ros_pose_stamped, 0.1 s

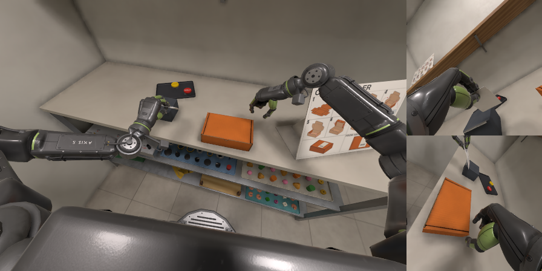R 544 -165 1003, 1 0 -100, 42 91 0, 24, tips 15 19 124, 15 74 125, 6 44 75, -10 40 66, -21 39 60. L 498 224 1034, 83 -11 -55, -55 6 -83, 0, tips 15 -40 124, 24 -51 125, 6 -52 125, -10 -42 56, -22 -42 51. Base. Head 8 54. Camera 96 11 1412, 59 8 -81, 14 -99 0
right_pose: {position: {x: 0.5440, y: -0.1654, z: 1.0028}, orientation: {x: 0.217, y: 0.976, z: 0.000, w: 0.005}}
right_gripper: {position: 0.0241}
right_thumb: {thumb_x: 0.0153, thumb_y: 0.0195, thumb_z: 0.1241}
right_index: {index_x: 0.0154, index_y: 0.0735, index_z: 0.1250}
right_middle: {middle_x: 0.0063, middle_y: 0.0436, middle_z: 0.0747}
right_ring: {ring_x: -0.0096, ring_y: 0.0398, ring_z: 0.0657}
right_little: {little_x: -0.0214, little_y: 0.0392, little_z: 0.0598}
left_pose: {position: {x: 0.4976, y: 0.2240, z: 1.0342}, orientation: {x: -0.585, y: 0.659, z: -0.357, w: 0.310}}
left_gripper: {position: 0.0000}
left_thumb: {thumb_x: 0.0152, thumb_y: -0.0402, thumb_z: 0.1235}
left_index: {index_x: 0.0235, index_y: -0.0513, index_z: 0.1249}
left_middle: {middle_x: 0.0059, middle_y: -0.0520, middle_z: 0.1248}
left_ring: {ring_x: -0.0103, ring_y: -0.0419, ring_z: 0.0561}
left_little: {little_x: -0.0219, little_y: -0.0417, little_z: 0.0507}
base: {forward: 0.0000, left: 0.0000, turn_left: 0.000}
head: {pan: 0.141, tilt: 0.935}

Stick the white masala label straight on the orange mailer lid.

right_pose: {position: {x: 0.5441, y: -0.1656, z: 1.0028}, orientation: {x: 0.217, y: 0.976, z: 0.000, w: 0.006}}
right_gripper: {position: 0.0242}
right_thumb: {thumb_x: 0.0154, thumb_y: 0.0193, thumb_z: 0.1241}
right_index: {index_x: 0.0153, index_y: 0.0736, index_z: 0.1249}
right_middle: {middle_x: 0.0063, middle_y: 0.0436, middle_z: 0.0748}
right_ring: {ring_x: -0.0097, ring_y: 0.0403, ring_z: 0.0662}
right_little: {little_x: -0.0207, little_y: 0.0392, little_z: 0.0593}
left_pose: {position: {x: 0.5035, y: 0.1695, z: 1.0333}, orientation: {x: -0.586, y: 0.657, z: -0.357, w: 0.312}}
left_thumb: {thumb_x: 0.0163, thumb_y: -0.0474, thumb_z: 0.1210}
left_index: {index_x: 0.0224, index_y: -0.0469, index_z: 0.1232}
left_middle: {middle_x: 0.0059, middle_y: -0.0476, middle_z: 0.1229}
left_ring: {ring_x: -0.0105, ring_y: -0.0420, ring_z: 0.0561}
left_little: {little_x: -0.0213, little_y: -0.0414, little_z: 0.0512}
base: {forward: -0.0001, left: 0.0000, turn_left: 0.000}
